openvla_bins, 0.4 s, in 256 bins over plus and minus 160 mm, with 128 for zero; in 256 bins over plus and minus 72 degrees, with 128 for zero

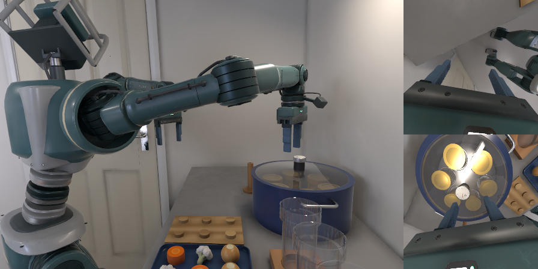R 277 35 719, 4 98 17, -69 15 -71, 58. L -133 24 972, 4 99 15, -69 14 -71, 90. Base. Camera 392, -4 -99 -17

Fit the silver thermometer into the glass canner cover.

81 114 124 128 128 128 135 128 128 128 128 128 128 208 128 128 128
